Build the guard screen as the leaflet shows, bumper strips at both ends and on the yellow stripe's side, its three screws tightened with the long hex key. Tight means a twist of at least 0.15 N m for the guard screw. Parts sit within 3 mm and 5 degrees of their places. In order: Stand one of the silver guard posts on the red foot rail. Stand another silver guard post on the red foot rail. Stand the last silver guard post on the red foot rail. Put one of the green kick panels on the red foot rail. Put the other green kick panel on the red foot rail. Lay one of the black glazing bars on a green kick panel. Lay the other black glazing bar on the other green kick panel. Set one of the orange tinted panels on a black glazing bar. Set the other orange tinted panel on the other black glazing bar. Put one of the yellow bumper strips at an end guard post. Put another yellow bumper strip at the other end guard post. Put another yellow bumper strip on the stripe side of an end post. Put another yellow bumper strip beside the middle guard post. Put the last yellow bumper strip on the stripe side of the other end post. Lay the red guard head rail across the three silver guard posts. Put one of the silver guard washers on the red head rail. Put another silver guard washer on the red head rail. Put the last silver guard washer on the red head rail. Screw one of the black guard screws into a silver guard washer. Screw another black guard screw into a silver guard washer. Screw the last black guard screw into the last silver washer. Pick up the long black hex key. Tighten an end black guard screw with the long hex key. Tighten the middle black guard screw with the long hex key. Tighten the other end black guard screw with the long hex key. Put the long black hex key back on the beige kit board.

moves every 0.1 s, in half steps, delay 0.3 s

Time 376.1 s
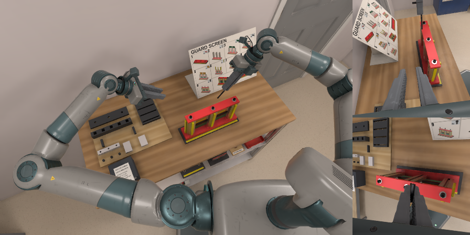C562 R547699390460591486586543527006e647659360 L472686375565570529541500409022e388654283

R546496508506504484500 L496496498
hold
hold
hold
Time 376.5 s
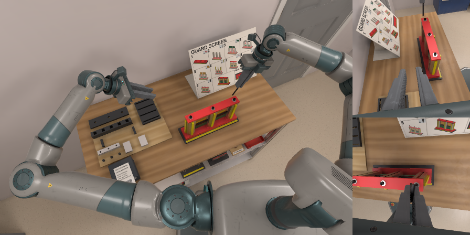C562 R562699393476597494594525524006e652650358 L465685374565571529541500409022e387655278

hold
hold
hold
hold
R506498498
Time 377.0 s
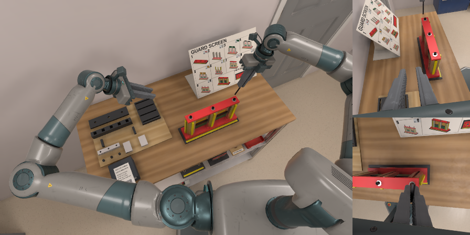C562 R564699393479598495595522524006e652649358 L465685374565571529541500409022e387655278

R508498498 L504498498
hold
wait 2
R502500496
R500510492
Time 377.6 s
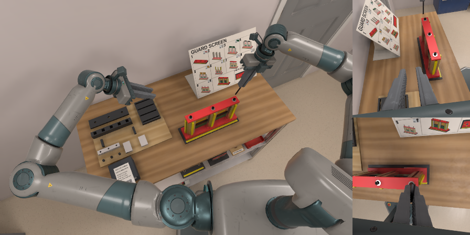C562 R564699393478598495595522524006e653649358 L465685374565571529541500409022e387655279

R500520486
R502524484
R502520482
R502514486
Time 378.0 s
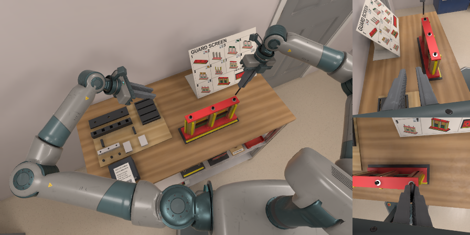C562 R564700393478598495595522524006e653649358 L465685374565571529541500409022e387655279

R500510492
R502506496
R502506498
R502504498
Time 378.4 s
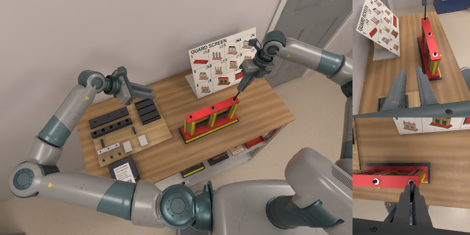C562 R564704391478598495595522524006e654652357 L465685374565571529541500409022e387655279

R502504498
R502506498
hold
hold
R502504498
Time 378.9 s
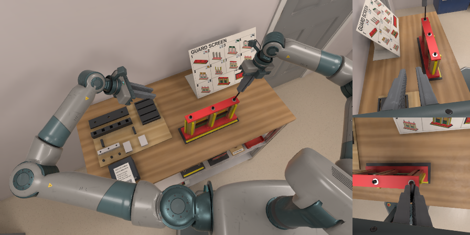C562 R564705390478597495595522524006e654653357 L465685374565571529541500409022e387655279

R502502498
R504502498500500500500
R506502500
R508502500
R508502500502500498500
R502502498504500486500
R492502496508500474500
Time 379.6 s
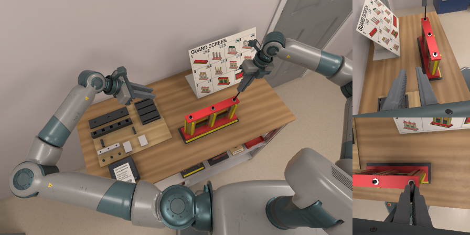C562 R564705391478597494594523524006e655653357 L465685374565571529541500409022e387655279

R484502494510500466500
R482504492508506466500 L500498498
R490504494504532476500
R500504498502560488500
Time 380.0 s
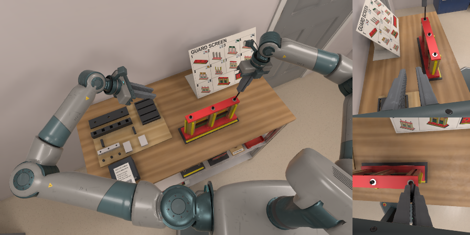C562 R563705390489599498596511524006e648649360 L465685374565571529541500409022e387655279

R506506498502580498500
R508506498500588500500
R508506498500590500500
R506506498500590498500
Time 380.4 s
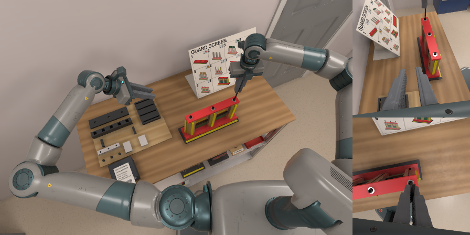C562 R561705390500600500600500501006e641645361 L465685374565571529541500409022e387655279

R504506496502590498500e498492500
R504506496502590498500
R506506496502590500500
R506506496500590500500
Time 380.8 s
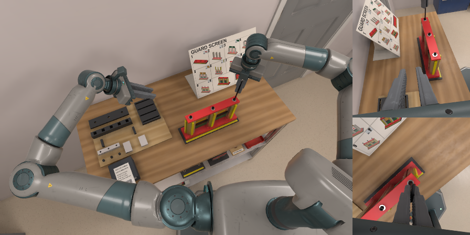C562 R562705390500600499586500449006e642644361 L465685374565571529541500409022e387655279

R506506496500590500500
R506506498500586500500
R506506498502560500500
Re498494500
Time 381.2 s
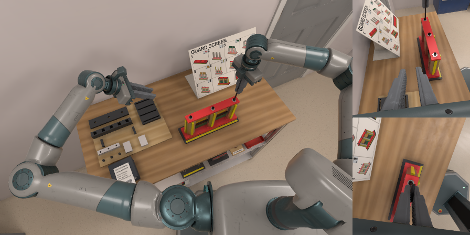C562 R562705389500600500546500411006e642643361 L465685374565571529541500409022e387654279

hold
hold
hold
R504506498500530498500
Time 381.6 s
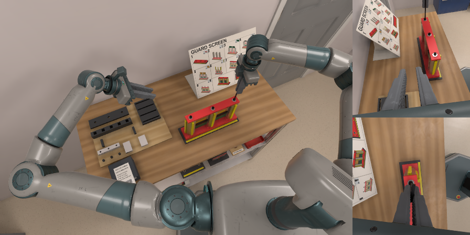C562 R562705389499600500515500401006e643642361 L465685374565571529541500409022e387654279

R504506498500558498500
R504506496500578498500
R504506494500578498500
R504506496502556500500
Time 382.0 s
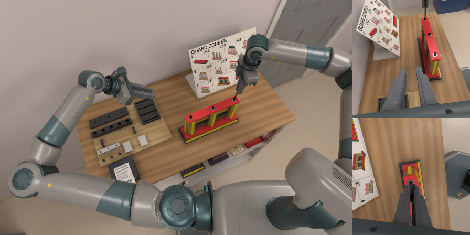C562 R562705389500600500505500400006e643641361 L465685374565571529541500409022e387654279

hold
R504506498500510500500
hold
hold
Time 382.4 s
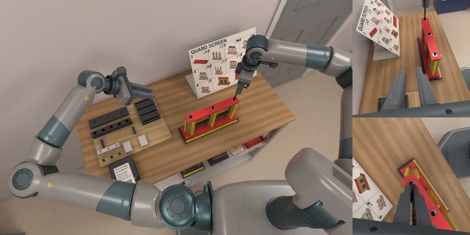C562 R562705388500600500465500407006e643640360 L465685374565571529541500409022e387654279

R504506498500528498500
R502506496500558498500
R502506496500578498500
R502506496500578500500
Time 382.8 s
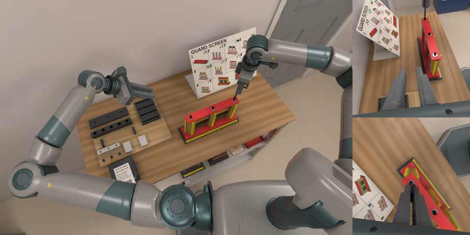C562 R562705388500600500462500408006e643640360 L465685374565571529541500409022e387654279

R504506496500556500500
hold
hold
hold
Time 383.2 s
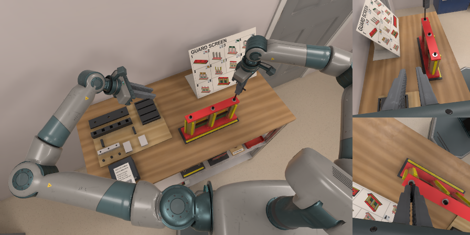C562 R562706388500600499426499433006e642639360 L465685374565571529541500409022e387654279

hold
R502498498500526498500e492488500
R502498498500552498500
R500498498500568498500
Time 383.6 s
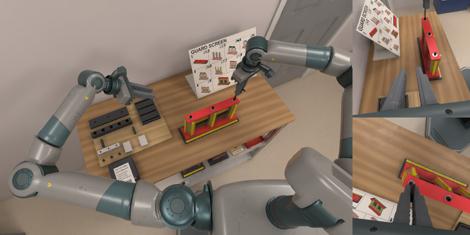C562 R562706388499600500421499438006e643639360 L465685374565571529541500409022e387654278

R502498496500568498500
R502498498500548500500
R504498498500526500500
hold
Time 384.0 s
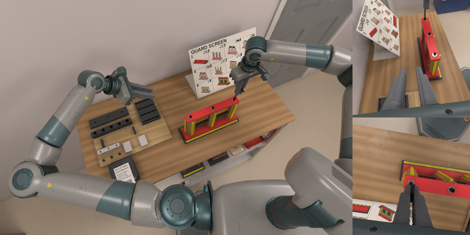C562 R561706388500600499407500464006e642637360 L465685374565571529541500409022e387654278

hold
hold
R504496498500488498500
R506496500500474498500
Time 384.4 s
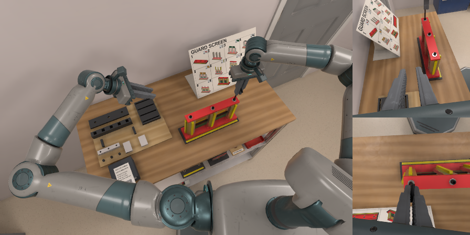C562 R561706388499600500402499478006e642636360 L465685374565571529541500409022e387654279

R506492500500474498500
R504490498
R504486498
R504482498
R504478498
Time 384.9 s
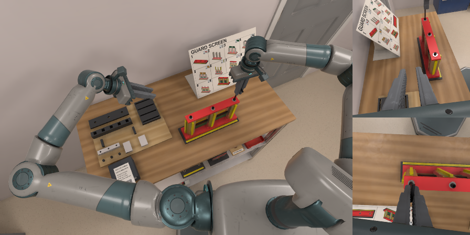C562 R562706388500600499405499468006e642637360 L465685374565571529541500409022e387654279

R500476498
R500480496
R500484496500492500500
R502490496500454500500
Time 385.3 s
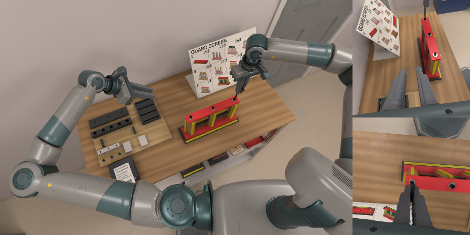C562 R562703388500600500406500466006e642635360 L465685374565571529541500409022e387654279

R502492498500410502500
R502496498500380502500
R504496498500370502500
R504496498500368500500e496514504
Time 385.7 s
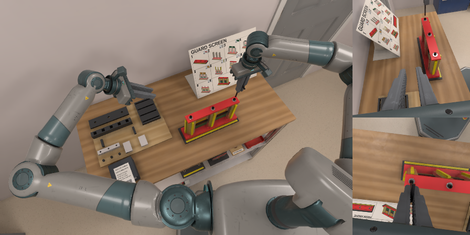C562 R562700388501600500409500458006e642634360 L465685374565571529541500409022e387654278

R502496496500366500500
R502496496500366500500
R502496498500366500500
R502494498500368500500
